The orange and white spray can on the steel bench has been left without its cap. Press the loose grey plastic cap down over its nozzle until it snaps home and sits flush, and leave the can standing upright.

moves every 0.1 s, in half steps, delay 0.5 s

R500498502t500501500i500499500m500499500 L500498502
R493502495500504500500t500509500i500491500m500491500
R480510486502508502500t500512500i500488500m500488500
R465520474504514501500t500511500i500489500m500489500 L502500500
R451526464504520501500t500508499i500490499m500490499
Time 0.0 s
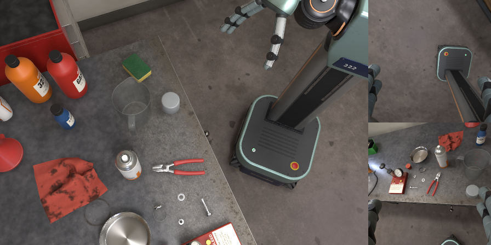C570 R542643350456573448448527581126t500425646i512574647m488574647e530640437 L704667285500600500406500535126t500575645i512426647m488426647e756596344

R440536459506526503500t500506500i500496500m500496500
R434546458508530503500t500506500i500496500m500496500
R433556460508532503500t500499501i500497500m500497500
R435566464509534505500t500511502i500486501m500486501
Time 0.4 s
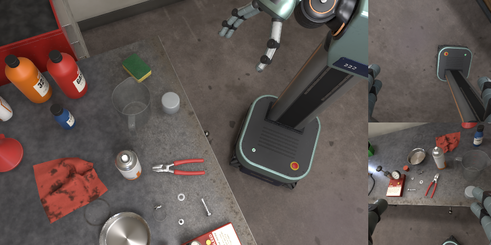C570 R539644348454573450451526583111t500435646i512563647m488563647e529639436 L704667286500600500406500535126t500575645i512426647m488426647e756596344

R442576471509534505500t500502500i500498500m500498500
R452584484508534503500t500506499i500496500m500496500
R461592497506534503500t500497498i500505499m500505499
R471594510506530503500
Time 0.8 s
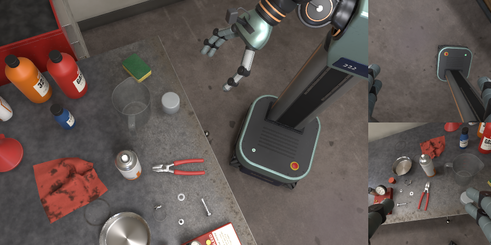C570 R525654339444575465469520593096t500443646i512557647m488557647e531629433 L704667285500600500406500535126t500575645i512426647m488426647e756596344

R478596521506530503500 L500498504
R486596530508530503500
R494594535508528503500
R497594539506528503500
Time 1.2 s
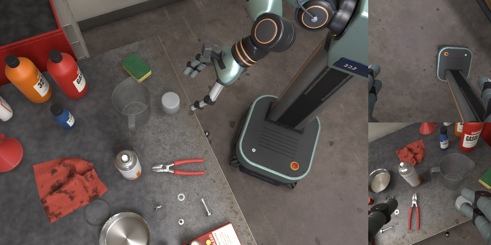C570 R513671334436576486494513599085t500448646i512550647m488550647e533613420 L704667285500600500406500535126t500575645i512426647m488426647e756596344

R499590540506526503500
R499582540506526501500
R499574536506524501500
R500560532506520501500
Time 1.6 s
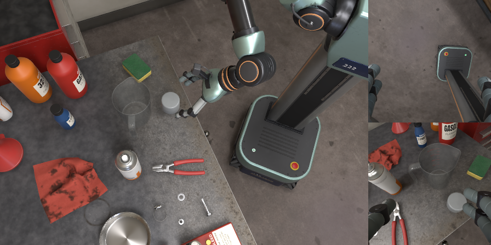C570 R508693339433574505516507599092t500445645i512554646m488554646e527614406 L704667285500600500406500535126t500575645i512426647m488426647e756596344

R501548526504516501500
R501538522502512500500
R500522514502508500500
R501508508
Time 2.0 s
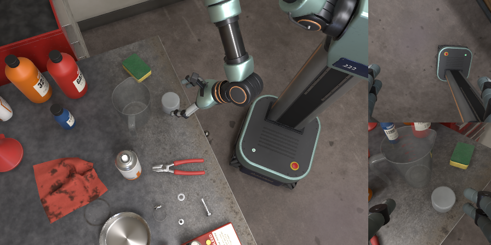C570 R507712347435572522535503594092t500445645i512554646m488554646e524618392 L704667285500600500406500535126t500575645i512426647m488426647e756596344

hold
R502498502
hold
hold
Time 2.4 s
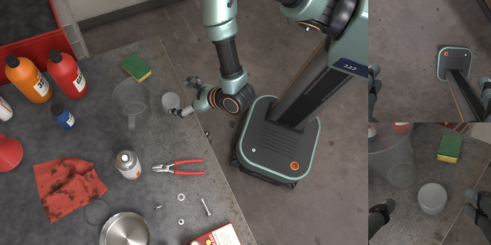C570 R507723353437571532545500589092t500445645i512554646m488554646e523620381 L704667285500600500406500535126t500575645i512426647m488426647e756596344

hold
R500496504
hold
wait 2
R500500502t500502500i500499500m500499500
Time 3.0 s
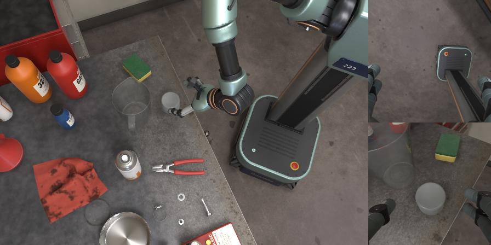C570 R507723353437571533546500589092t500445645i512554646m488554646e524620379 L704667285500600500406500535126t500575645i512426647m488426647e756596344

R497512504t500507500i500495500m500495500
R491526507
R485540510t500504500i500495500m500495500
R483548512
R483548512i500498500m500498500
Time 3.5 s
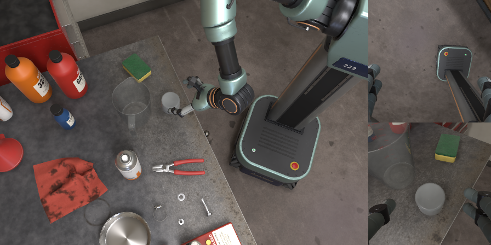C570 R507723353437571533546500589092t500445645i512554646m488554646e523620381 L704667285500600500406500535126t500575645i512426647m488426647e756596344

R485542512i500497500m500497500
R487536510t500508500i500491500m500491500
R491528507t500502500i500497500m500497500
R493520507t500499500i500502500m500502500
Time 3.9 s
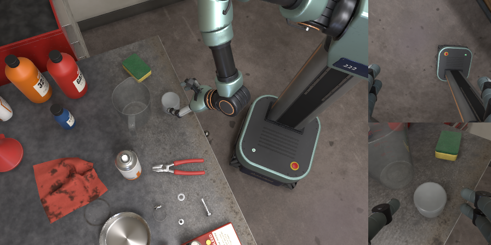C570 R505728354437571533546500589081t500451645i512549646m488549646e522624379 L704667285500600500406500535126t500575645i512426647m488426647e756596344

R497514504t500501500i500496500m500496500
R499508504t500503500
Rt500504500i500495500m500495500
R500500502t500505500i500495500m500495500
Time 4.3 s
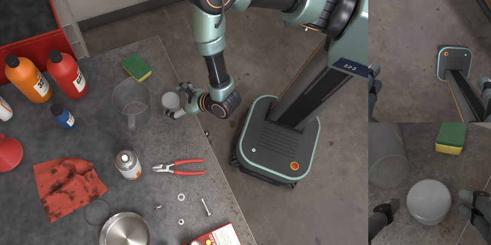C570 R501738356437571533546500589075t500453645i512545646m488545646e520630376 L704667285500600500406500535126t500575645i512426647m488426647e756596344

Rt500505500i500495500m500495500
Rt500505500i500495500m500495500
Rt500501500i500499500m500499500
Rt500514498i500490499m500490499
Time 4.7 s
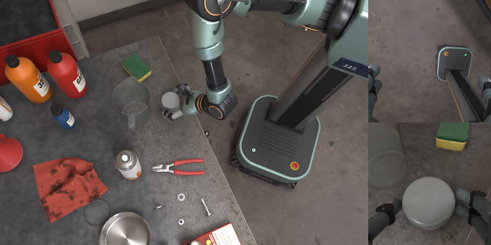C570 R500742357437571533546500589069t500455645i512541646m488541646e520632374 L704667285500600500406500535126t500575645i512426647m488426647e756596344

Rt500528494i500480496m500480496
R502496500t500537488i500472492m500472492
R505482495500496500500m500472492
R510466487500492500500t500537488i500470492m500470492
R513450478500488500500
R515436472500484500500
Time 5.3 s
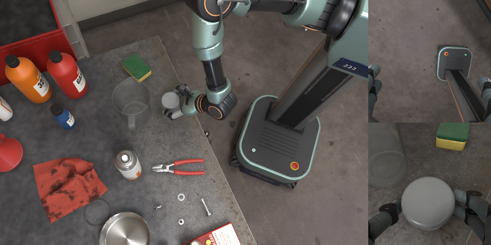C570 R500742357437571533546500589060t500459645i512537647m488537647e520632374 L704667285500600500406500535126t500575645i512426647m488426647e756596344

R514422464500480500500
R509414461500478500500
R502408455498474500500
R494410452498472500500
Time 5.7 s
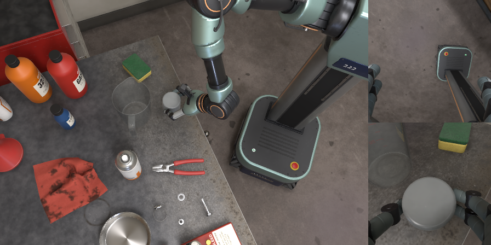C570 R501739355436571531543500590057t500462645i512536646m488536646e520630376 L704667285500600500406500535126t500575645i512426647m488426647e756596344

R484416454500472502500
R475418449500472502500
R469428447500472500500
R464438450500472500500
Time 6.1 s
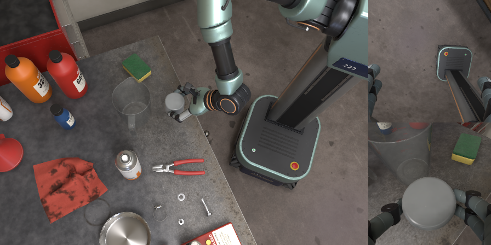C570 R503723347433571521530500595057t500462645i512536646m488536646e522622384 L704667285500600500406500535126t500575645i512426647m488426647e756596344

R460452457500474500500
R463468462500478500500
R470480467498482502500
R477486475498486502500
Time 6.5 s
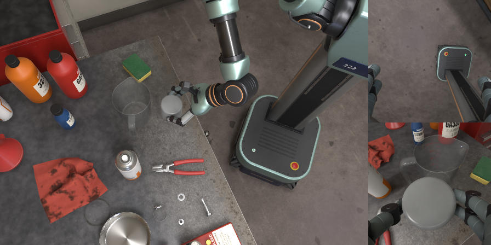C570 R500704336430571506509500600057t500462645i512536646m488536646e524617394 L704667285500600500406500535126t500575645i512426647m488426647e756596344

R486492488
hold
R502498502
hold
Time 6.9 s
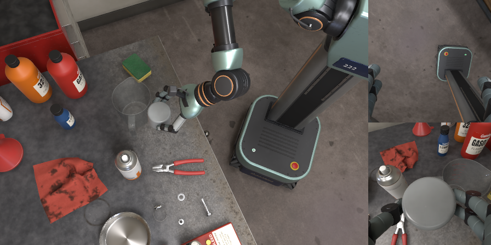C570 R492694325430571494491500600057t500462645i512536646m488536646e525616400 L704667285500600500406500535126t500575645i512426647m488426647e756596344

hold
R488500487500496500500
R476502471500490498500
R462502452502486498500
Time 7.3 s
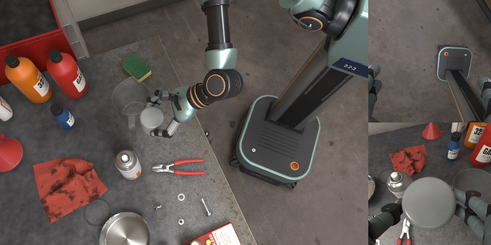C570 R489692322430571489484500599057t500462645i512536646m488536646e525617400 L704667285500600500406500535126t500575645i512426647m488426647e756596344

R455504443502482498500
R452504437500480498500
R450504440500480498500
R457510449500482498500
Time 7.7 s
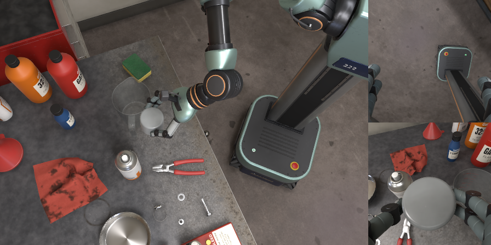C570 R488693321430571488483500599057t500462645i512536646m488536646e525616399 L704667285500600500406500535126t500575645i512426647m488426647e756596344

R467520462498486498500
R481530478498492500500
R493534493500496500500
R500528500
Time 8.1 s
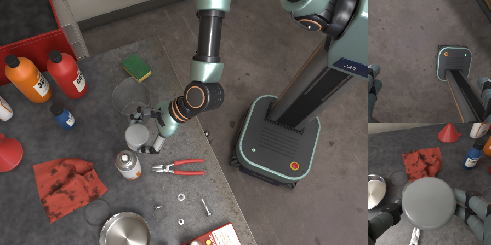C570 R478694308434572480471500596057t500462645i512536646m488536646e528611387 L704667285500600500406500535126t500575645i512426647m488426647e756596344

R502522502
hold
R502502502
hold
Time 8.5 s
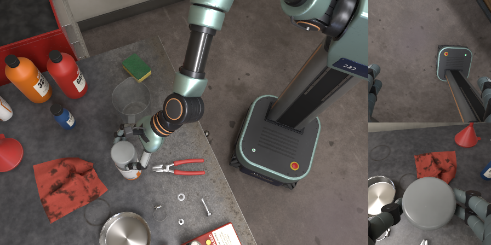C570 R471698299437573474462500593057t500462645i512536646m488536646e529612377 L704667285500600500406500535126t500575645i512426647m488426647e757596344

hold
hold
R500502502
R500506502
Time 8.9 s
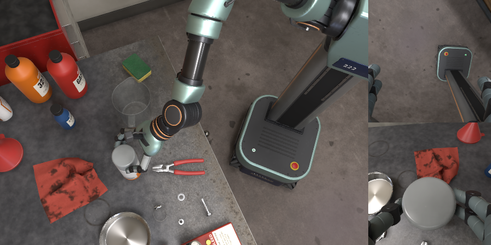C570 R470704298437573473461500592057t500462645i512536646m488536646e528614375 L704667285500600500406500535126t500575645i512426647m488426647e757596344

R500510502
R502510504
R502512504
R500516502
R500522502
R500524502
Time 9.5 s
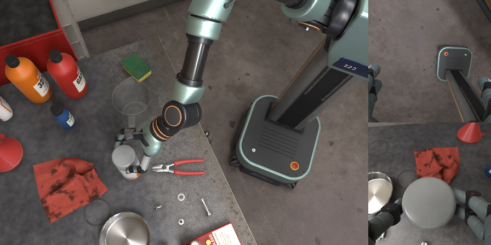C570 R470705298437573473461500592057t500462645i512536646m488536646e528615374 L704667285500600500406500535126t500575645i512426647m488426647e756596344

R502528502
R500534502
R496502500500500500500
hold
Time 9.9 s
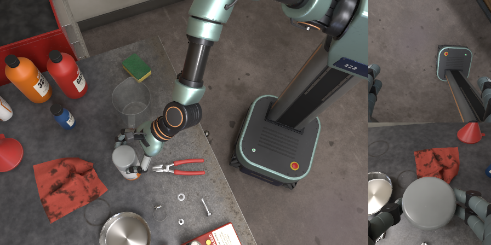C570 R470706298436572473461500592057t500462645i512536646m488536646e528615373 L705667285500600500406500535126t500575645i512426647m488426647e756596344

hold
R500504502500500498500
hold
hold
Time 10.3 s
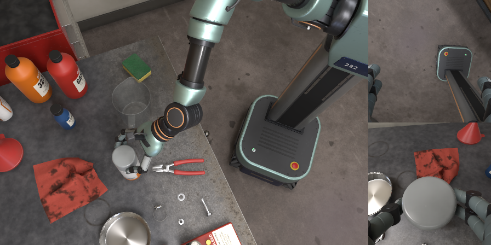C570 R470706298435571473461500592057t500462645i512536646m488537646e528616372 L705667286500600500406500535126t500575645i512426647m488426647e756596344

R498500500
R498496500
hold
R500496502
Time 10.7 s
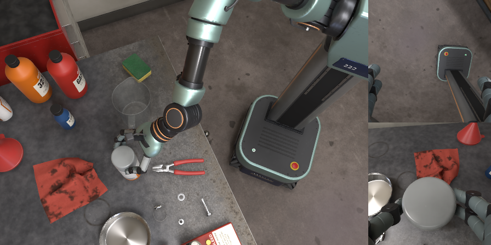C570 R470706298436572473461499592057t500462645i512536646m488537646e528615373 L704667285500600500406500535126t500575645i512426647m488426647e756596344

hold
hold
hold
hold
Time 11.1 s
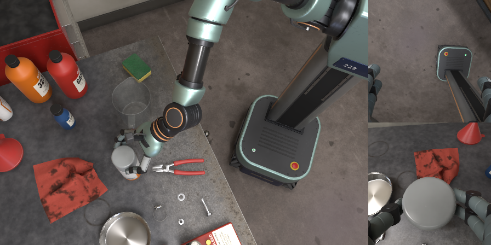C570 R470706298436572473461499592057t500462645i512536646m488537646e528615373 L704667285500600500406500535126t500575645i512426647m488426647e756596344

R500498502
R500500502t500528492i500478495m500477495
R502502502t500510499i500492499m500492499
Rt500499500i500501500m500501500
Rt500498500i500502500m500502500
Rt500497500i500503500m500503500
Rt500497500i500504500m500504500
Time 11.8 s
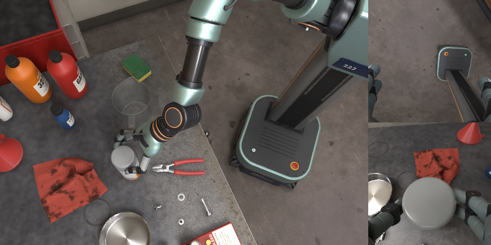C570 R470706298436572473461500592057t500462645i512536646m488536646e528615373 L704667285500600500406500535126t500575645i512426647m488426647e756596344

Rt500494500i500507500m500507500
Rt500496500m500505500
hold
Ri500501500
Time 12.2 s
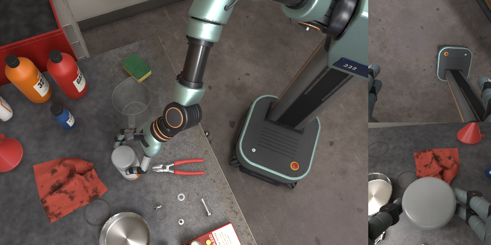C570 R470706298436572473461500592062t500459645i512538646m488539646e528615373 L704667285500600500406500535126t500575645i512426647m488426647e756596344

R502494502t500496500i500504500m500503500
R509486505t500488500i500512500m500512500
R517474510t500483500i500517500m500517500
R528460515t500486500i500514500m500514500
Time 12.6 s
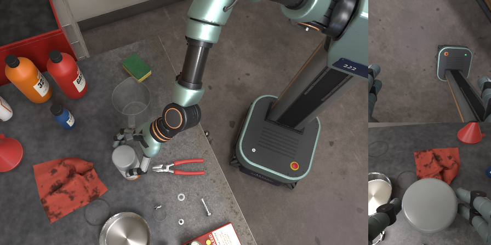C570 R470706298436572473461500592072t500455645i512544646m488544646e528615373 L704667285500600500406500535126t500575645i512426647m488426647e756596344

R536448516
R540442517
R541440519
R538446517
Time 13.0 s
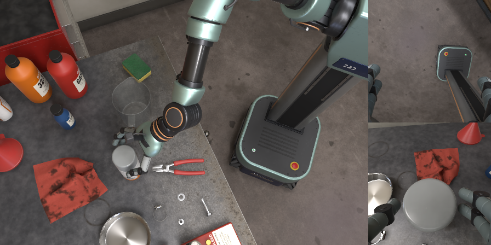C570 R470705298436572473461500592082t500450645i512549647m488549647e528615374 L704667285500600500406500535126t500575645i512426647m488426647e756596344

R532454514
R526462513
R519470510
R511484507
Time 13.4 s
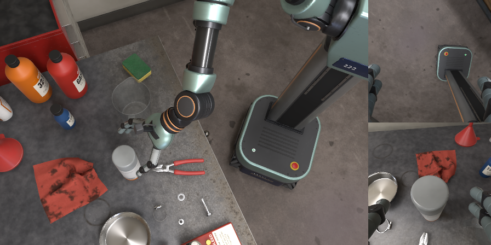C570 R477695301436572473461500592109t500437645i512563647m488562647e529610382 L704667285500600500406500535126t500575645i512426647m488426647e757596344

hold
hold
hold
hold
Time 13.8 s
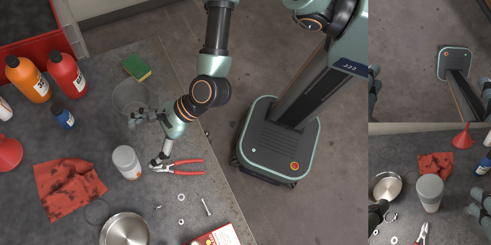C570 R484685304436572473461500592109t500436645i512563647m488562647e532606390 L704667285500600500406500535126t500575645i512426647m488426647e756596344

R502498502
hold
hold
hold
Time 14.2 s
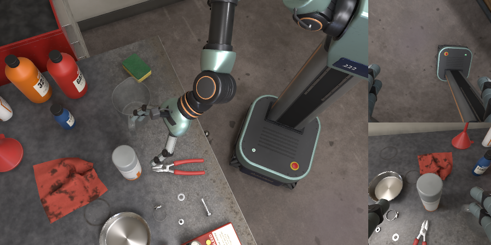C570 R486683305436572473461500592109t500436645i512563647m488562647e533605391 L704667285500600500406500535126t500575645i512426647m488426647e756596344

hold
hold
hold
hold
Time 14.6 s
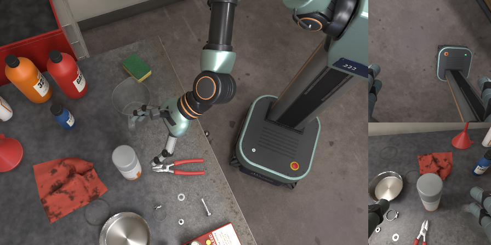C570 R486683305436572473461500592109t500436645i512563647m488562647e533605391 L704667285500600500406500535126t500575645i512426647m488426647e756596344

hold
hold
hold
hold
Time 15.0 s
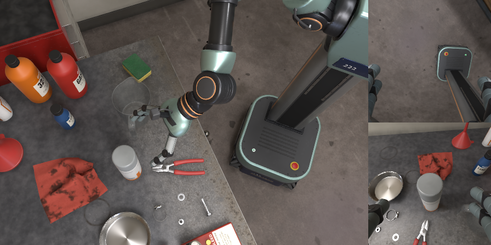C570 R486683304436572473461500592109t500436645i512563647m488562647e533605391 L704667285500600500406500535126t500575645i512426647m488426647e756596344

done
